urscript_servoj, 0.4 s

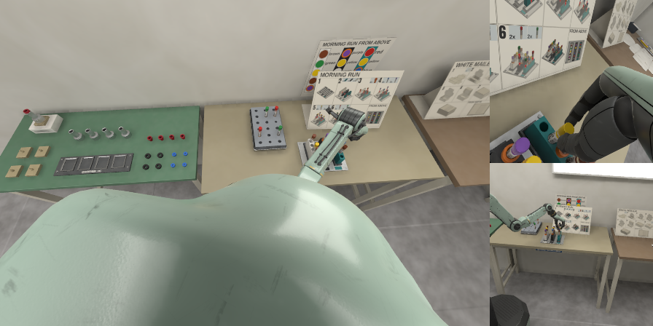R joints 14 28 83 -15 -76 23, 730 -190 121, 0 0 -100, 79 -61 0, 3, tips 20 41 149, 21 73 151, 8 53 85, -13 49 75. Torso joints 745. Base. Camera 86 27 853, 39 19 -90, 44 -90 0
servoj([0.2361, 0.4851, 1.4430, -0.2576, -1.3339, 0.3996])
rq_move(248)
set_thumb([0.020, 0.041, 0.149])
set_index([0.021, 0.073, 0.151])
set_middle([0.008, 0.053, 0.085])
set_ring([-0.013, 0.049, 0.075])
set_torso([0.745])
set_base([0.000, 0.000, 0.0000])

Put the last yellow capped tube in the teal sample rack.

servoj([0.2360, 0.4848, 1.4446, -0.2578, -1.3341, 0.4000])
rq_move(242)
set_thumb([0.020, 0.039, 0.150])
set_index([0.021, 0.074, 0.151])
set_middle([0.008, 0.053, 0.084])
